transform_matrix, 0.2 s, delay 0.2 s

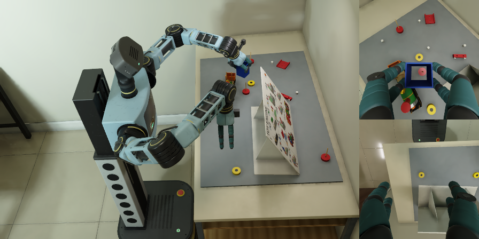R 433 -130 1075, 0 0 -100, 0 100 0, 112, tips 19 -66 131, 19 66 131, -19 66 131, -19 -66 131. L 524 401 968, 31 39 -87, 79 -61 1, 44, tips 19 30 130, 19 -31 131, -19 -30 131, -19 30 131. Base. Camera 450 -1116 2213, -13 68 -72, 99 6 -13
right matrix: -1.000 0.000 -0.003 0.433 0.000 1.000 -0.001 -0.130 0.003 -0.001 -1.000 1.075; gripper: 0.112; thumb: 0.019 -0.066 0.131; index: 0.019 0.066 0.131; middle: -0.019 0.066 0.131; ring: -0.019 -0.066 0.131
left matrix: 0.528 0.789 0.314 0.524 0.686 -0.614 0.390 0.401 0.501 0.010 -0.866 0.968; gripper: 0.044; thumb: 0.019 0.030 0.130; index: 0.019 -0.031 0.131; middle: -0.019 -0.030 0.131; ring: -0.019 0.030 0.131
base: 0.000 0.000 0.000

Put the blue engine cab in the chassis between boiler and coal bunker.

right matrix: -1.000 0.000 -0.002 0.433 0.000 1.000 0.000 -0.130 0.002 0.000 -1.000 1.075
left matrix: 0.193 0.975 0.108 0.458 0.848 -0.221 0.482 0.433 0.494 -0.001 -0.870 0.971; gripper: 0.029; thumb: 0.019 0.021 0.129; index: 0.019 -0.015 0.127; middle: -0.019 -0.015 0.128; ring: -0.019 0.014 0.127
